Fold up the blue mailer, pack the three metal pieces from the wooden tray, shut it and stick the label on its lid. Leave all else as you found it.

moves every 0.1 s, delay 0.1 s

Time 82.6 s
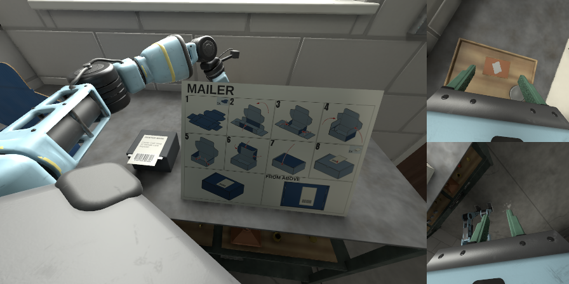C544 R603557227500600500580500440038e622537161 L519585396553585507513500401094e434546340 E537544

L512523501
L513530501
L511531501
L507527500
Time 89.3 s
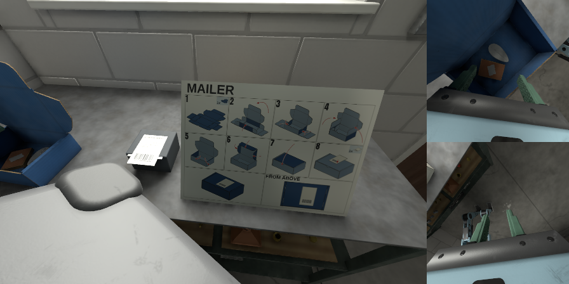C544 R603557227500600500580500440038e622537161 L346580334528595511542498409089e357544257 E537544

L557491483494490500500
L563496484494490499500
L564499486494489499500e501497489
L566500489494489500500e500497497
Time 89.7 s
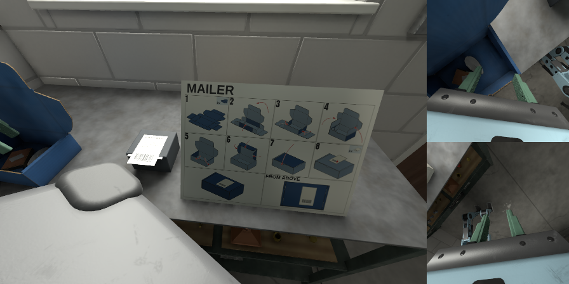C544 R603557227500600500580500440038e622537162 L371577327526596507556491417068e357541248 E537544

L567501492493489500500e500492509
L568502497493488500500e499491519
L567503502493488500500
L565503507493487500500
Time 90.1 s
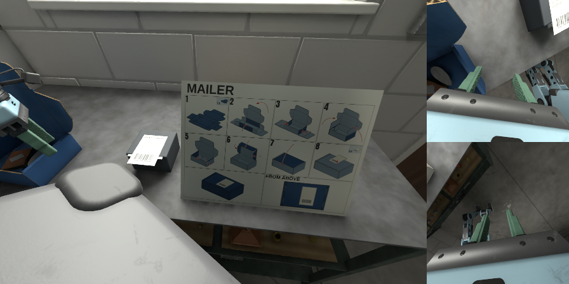C544 R603557227500600500580500440038e622537162 L402577324523597501571484431068e357537255 E537544

L564502512492486501500
L563501518492486501500e510496567
L563501523492485502500e516505574
L560500529493484502500e526510577
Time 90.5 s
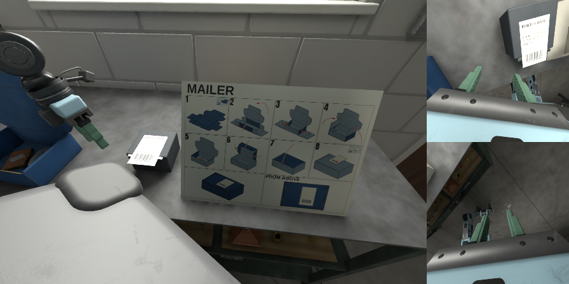C544 R603557227500600500580500440038e622537162 L426578329521598495583479448068e359534274 E537544

L558500533492484503500e535516577
L554499536492484503500
L552499539493484503500
L550498540493484504500
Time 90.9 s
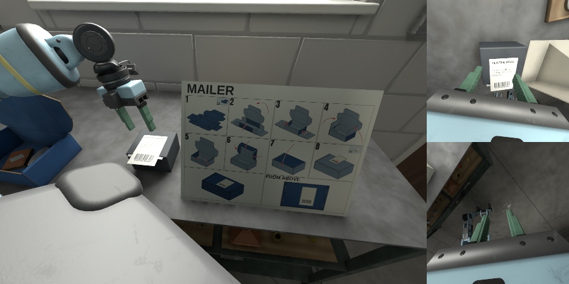C544 R603557227500600500580500440038e622537161 L453577346518597487594479475068e379543314 E537544

L548498539493485504500
L543498534495487504500e553510537
L538498530496488504500
L537498528496489504500
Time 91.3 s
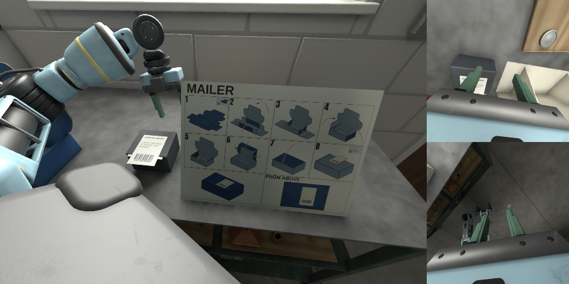C544 R603557227500600500580500440038e621537161 L470576360516597481598483494068e397548328 E537544

L539500527496489504500
L545502528496487505500e554491517
L551504529495486505500e562487514
L552507524495486505500e565492509
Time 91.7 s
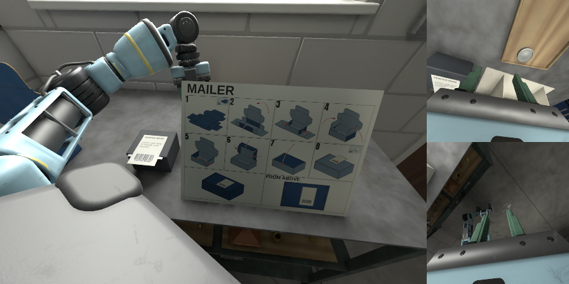C544 R603557227500600500580500440038e622537161 L491577373513596475598491516068e428546339 E537544

L548513515496487506500e561496504
L536517507497488505500
L523519501498491503500
L510513500499495502500
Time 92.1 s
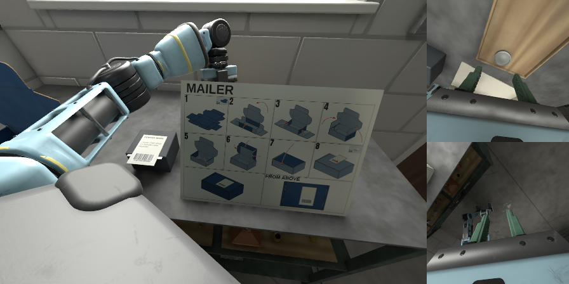C544 R603557227500600500580500440038e621537162 L508583377511595471594499533068e447546340 E537544

hold
hold
hold
L502512497
L504525493
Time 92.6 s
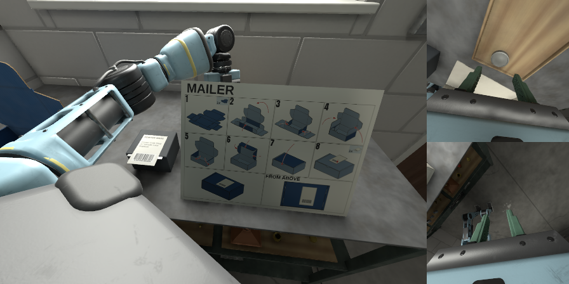C544 R603557227500600500580500440038e622537162 L509585377511595471594500534068e448548340 E537544

L505533492
L504533493
L502528496
L501521498
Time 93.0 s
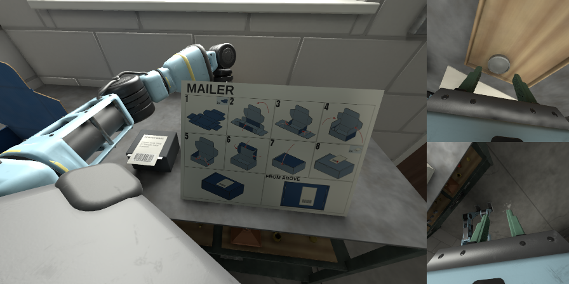C544 R603557227500600500580500440038e622537161 L511598373510595471594500534068e447555339 E537544

L500511499
hold
L500500500
L500500500500500500464
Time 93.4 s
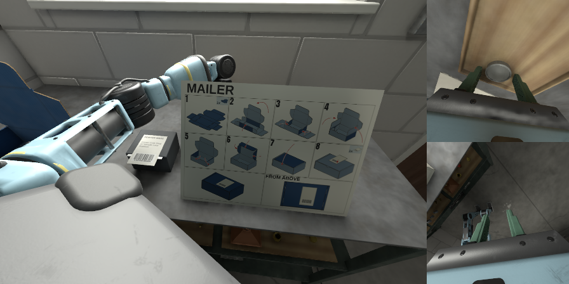C544 R603557227500600500580500440038e622537161 L511602373511595471594500534068e446556339 E537544

hold
hold
hold
hold
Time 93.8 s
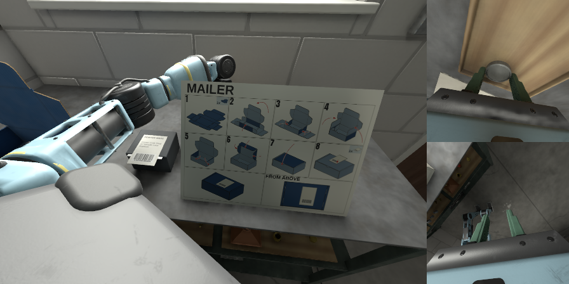C544 R603557227500600500580500440038e622537161 L511602373511595471594500534053e447556339 E537544

hold
L500486500
L499471500500499500500e497485501
L493461499501496500500e489480503
L482459498501494500500
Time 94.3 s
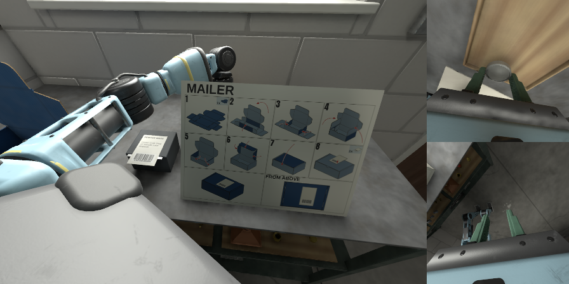C544 R603557227500600500580500440038e621537161 L510595373511595471593500536053e446554339 E537544

L468460494501492500500
L456463489500490501500
L449469483500490501500
L446473479500490500500
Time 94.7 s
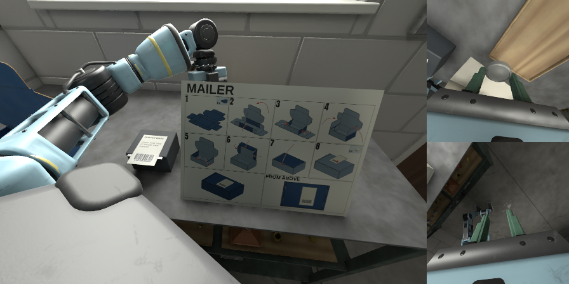C544 R603557227500600500580500440038e622537161 L492577368514596475587500549053e425547339 E537544

L444479475500490500500
L445484473500490501500e441493478
L445488471500491501500e441491472
L445490470499491500500
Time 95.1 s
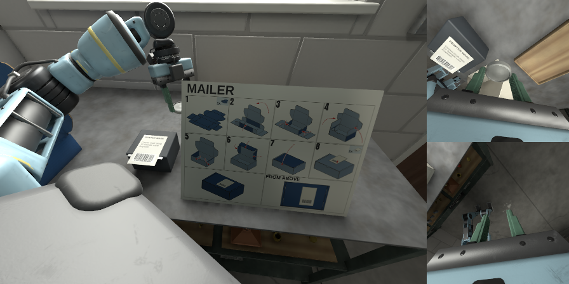C544 R603557227500600500580500440038e622537161 L471570359517596479580500560053e405546333 E537544

L444493469499491500500
L444495469500490500500
L444497468500490500500
L444498468499491500500
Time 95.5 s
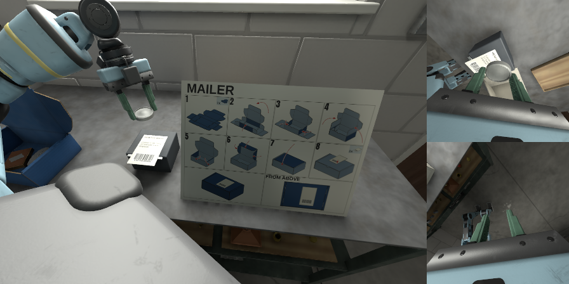C544 R603557227500600500580500440038e622537161 L444568343520596482569499572053e375541309 E537544

L444500468499491500500
L443502469500490500500e466494434
L442503471500489500500e473498433
L441504472499489499500e480492430
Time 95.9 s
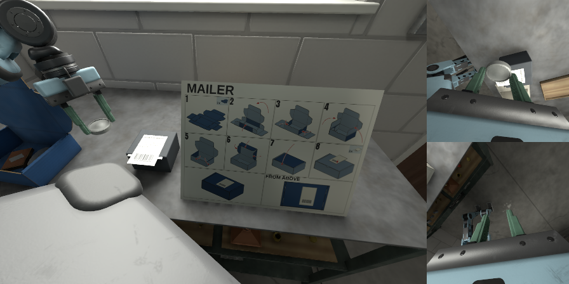C544 R603557227500600500580500440038e622537161 L420569330523596485557499582053e360538281 E537544

L440505475499489500500e488486433
L440505479500489500500e494493441
L441506484500488500500e498501453
L441508490499488500500e500503465
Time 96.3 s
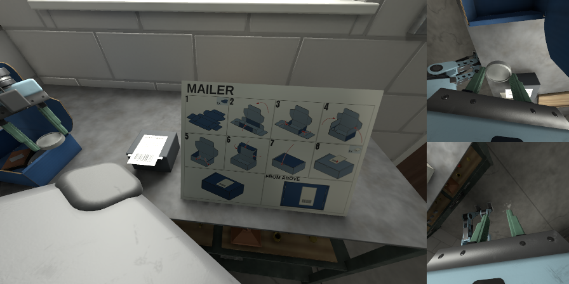C544 R603557227500600500580500440038e622537161 L394571321526596489542499591053e357535255 E537544

L440510499499487500500e501502479
L442513507499486499500e500503492
L454521513499486499500e499506502
L469530515499488500500e499507507
